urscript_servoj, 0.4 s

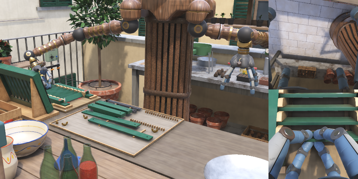R joints 99 79 -108 53 126 -91 9, 350 -799 54, 16 63 -76, 55 -70 -46, 11, tips 0 -15 178, 15 -1 177, -1 16 178, -16 2 177. L joints 105 81 -83 130 87 -101 154, 396 548 245, 0 0 -100, 63 -77 -1, 195, tips 0 110 179, 110 0 179, 0 -110 179, -110 0 179. Torso joints 397. Base. Camera 2086 582 728, -89 -35 -31, -37 93 1
servoj([1.7205, 1.3827, -1.8909, 0.9326, 2.2060, -1.5953, 0.1630]) # right
rq_move(240) # right
set_thumb([0.000, -0.015, 0.178]) # right
set_index([0.015, -0.001, 0.177]) # right
set_middle([-0.001, 0.016, 0.178]) # right
set_ring([-0.016, 0.002, 0.177]) # right
servoj([1.8246, 1.4151, -1.4496, 2.2687, 1.5263, -1.7662, 2.6881]) # left
rq_move(0) # left
set_thumb([0.000, 0.110, 0.179]) # left
set_index([0.110, 0.000, 0.179]) # left
set_middle([0.000, -0.110, 0.179]) # left
set_ring([-0.110, 0.000, 0.179]) # left
set_torso([0.397])
set_base([0.000, 0.000, 0.0000])

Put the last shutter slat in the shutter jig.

servoj([1.7229, 1.3759, -1.8910, 0.9392, 2.2010, -1.5878, 0.1658]) # right
rq_move(255) # right
set_thumb([-0.002, -0.007, 0.173]) # right
set_index([0.007, 0.006, 0.173]) # right
set_middle([0.007, 0.005, 0.171]) # right
set_ring([-0.006, -0.007, 0.172]) # right
